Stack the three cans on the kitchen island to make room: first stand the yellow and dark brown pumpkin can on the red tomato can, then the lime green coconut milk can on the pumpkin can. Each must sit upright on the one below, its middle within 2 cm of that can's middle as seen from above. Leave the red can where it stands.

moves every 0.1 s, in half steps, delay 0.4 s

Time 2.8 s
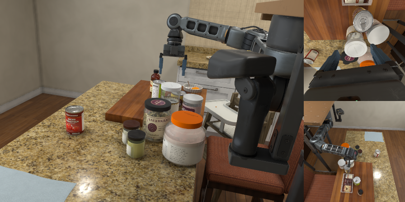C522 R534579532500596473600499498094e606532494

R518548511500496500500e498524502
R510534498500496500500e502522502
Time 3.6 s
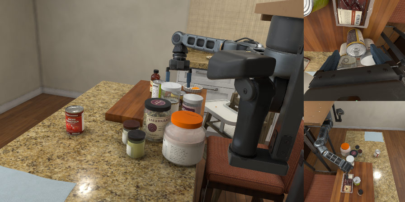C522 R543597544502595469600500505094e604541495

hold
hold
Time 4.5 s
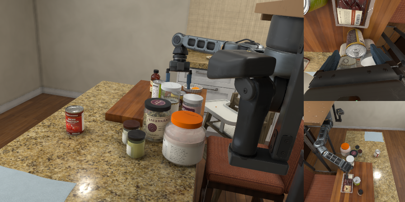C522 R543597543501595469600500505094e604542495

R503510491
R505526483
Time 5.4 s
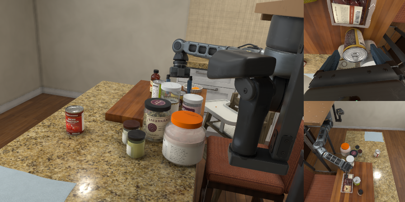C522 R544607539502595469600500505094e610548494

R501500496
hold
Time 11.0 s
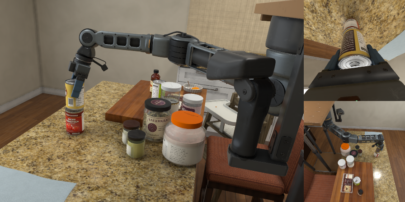C522 R430593489471595487540500408074e535538479

R498500500
R502502500
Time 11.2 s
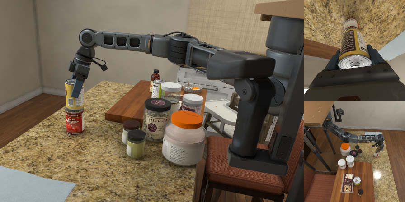C522 R429594489471595487540500409074e535538478

R502502500
R502502500
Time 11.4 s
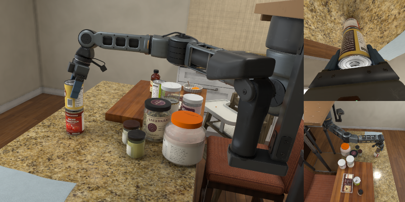C522 R428595489472595487540500408074e534539478

R502494498
hold
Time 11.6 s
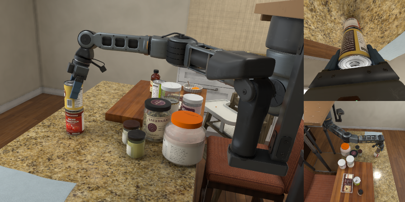C522 R428596489472595487540500408074e534539478

hold
hold
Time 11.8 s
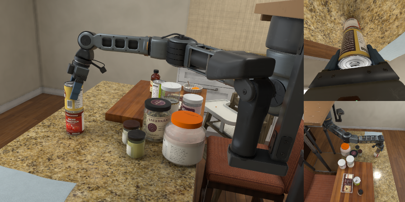C522 R428596489471595487540500408074e534540477

hold
hold
R504496499500500500520
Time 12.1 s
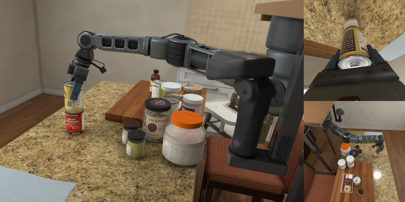C522 R428596489471595487540500408074e534540477

hold
hold
R502496498
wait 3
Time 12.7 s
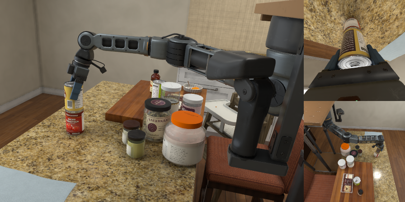C522 R428596489471595487540500408082e534540478

hold
R512488502
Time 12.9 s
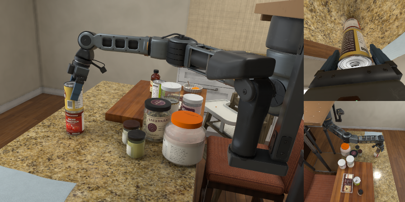C522 R428596489472595487540500408094e534540477

R524476508
R542462520
R555454526
R571446539506494499500
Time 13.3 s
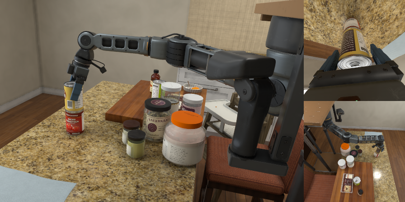C522 R429595489472595487540500409094e534540478

R581446552514486498500e564458531
R586458570521476495500e565458524
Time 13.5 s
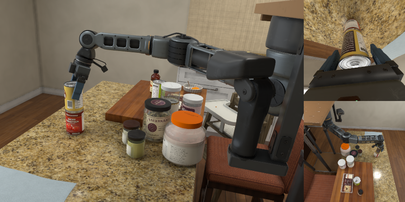C522 R431593491471595487540500408094e538538480

R584472582529468493500
R578482587533462493500
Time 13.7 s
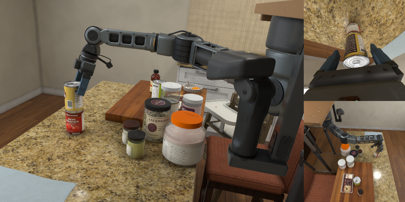C522 R439587495472595488542501409094e545535484

R576490587537458492500
R574496582540458494500e561480517
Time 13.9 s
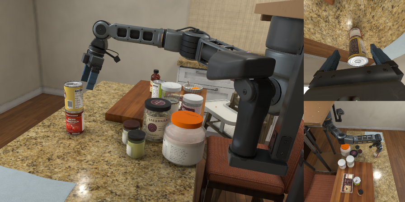C522 R446583500473596492546506411094e552530487

R571498578540458494500e565478514
R570498572540458494500e567482514
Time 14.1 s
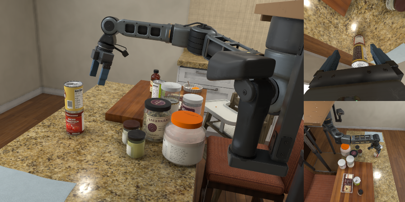C522 R454581509476597500557514419094e558528489

R567500568539458492500e569490511
R569502564539458492500e573492511
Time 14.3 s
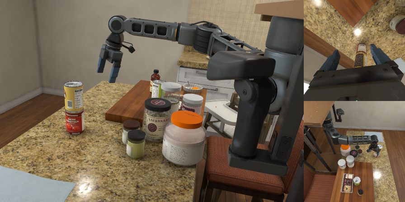C522 R462581518478597509569522431094e565527491

R568504558538458494500e578498510
R570504556538458494500e584494505
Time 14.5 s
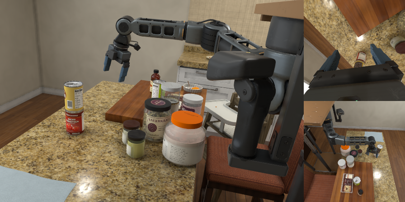C522 R471581528478595522581530451094e572525492

R571504554540458494500
R573504549540456494500
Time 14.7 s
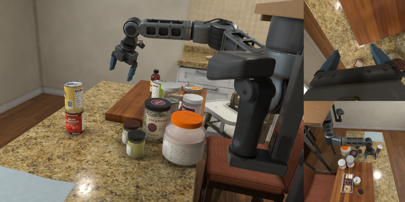C522 R476581534477593530587533464094e579524493

R576504547538456494500
R580506544538458494500
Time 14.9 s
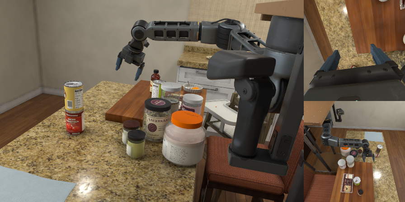C522 R485583541473588540593535487094e588523494

R582510544540458494500e593510487
R586512543540458494500e598512481
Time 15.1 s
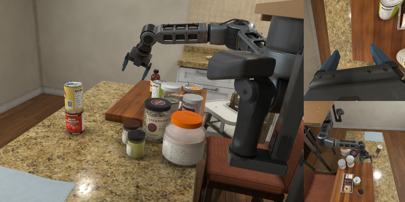C522 R493583547468582548594532507094e598523494

R590514545538460494500e596516477
R588518543534464495500
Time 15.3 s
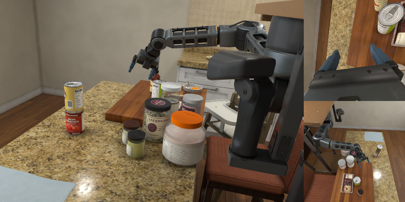C522 R499584551464578552593529521094e608525493

R579522540530468495500
R562524535522474497500
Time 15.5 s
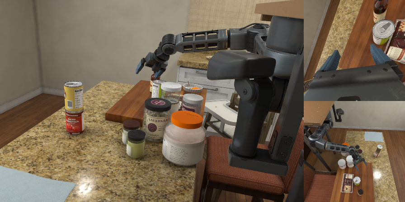C522 R507586555458571556589522539094e618526491

R547524529516482498500
R528518524512488498500
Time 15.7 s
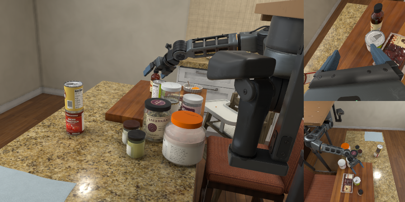C522 R516588560451564559583514554094e627528488

R513516516508492499500
R504508510
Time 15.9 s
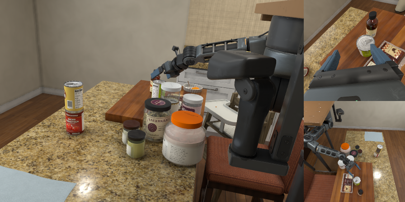C522 R525591565445559559575506566094e632529486

R501506504
hold
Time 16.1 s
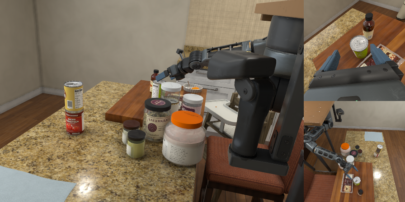C522 R528593567443557559573503569094e634531486

hold
hold
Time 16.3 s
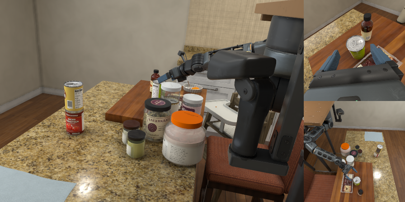C522 R529595569441556558571501571094e633531486

hold
hold
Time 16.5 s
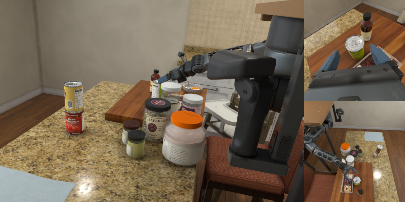C522 R529596570441556559571501570094e633532486

R499496496
hold
hold
